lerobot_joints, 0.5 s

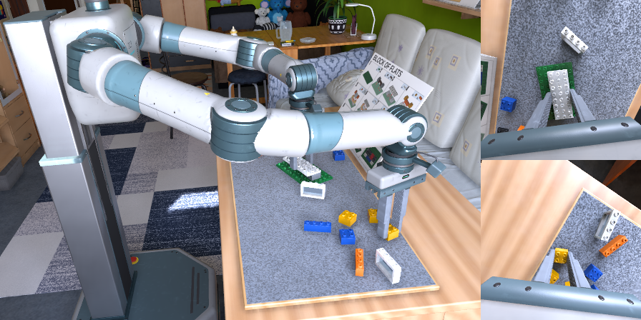R joints 76 45 -82 58 -97 83 -99, 722 -475 32, 0 0 -100, -93 -37 0, 30. L joints 76 -5 -86 74 -105 91 11, 586 -150 50, 1 0 -100, -92 -40 -1, 47. Torso joints 712. Base. Camera 359 -1202 630, 4 88 -47, 100 -8 -6
{"right_j1.pos": 76.4, "right_j2.pos": 44.8, "right_j3.pos": -82.2, "right_j4.pos": 58.3, "right_j5.pos": -97.4, "right_j6.pos": 83.5, "right_j7.pos": -98.7, "right_grip.pos": 24, "left_j1.pos": 76.4, "left_j2.pos": -4.6, "left_j3.pos": -85.8, "left_j4.pos": 74.2, "left_j5.pos": -104.9, "left_j6.pos": 91.4, "left_j7.pos": 11.4, "left_grip.pos": 36, "t1.pos": 711.7, "forward.pos": 0.0, "left.pos": 0.0, "turn_left.pos": 0.0}

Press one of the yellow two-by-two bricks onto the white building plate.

{"right_j1.pos": 76.5, "right_j2.pos": 44.8, "right_j3.pos": -82.1, "right_j4.pos": 58.1, "right_j5.pos": -97.4, "right_j6.pos": 83.5, "right_j7.pos": -98.8, "right_grip.pos": 0, "left_j1.pos": 76.3, "left_j2.pos": -4.5, "left_j3.pos": -85.8, "left_j4.pos": 74.2, "left_j5.pos": -104.6, "left_j6.pos": 91.2, "left_j7.pos": 11.2, "left_grip.pos": 29, "t1.pos": 710.6, "forward.pos": 0.0, "left.pos": 0.0, "turn_left.pos": 0.0}
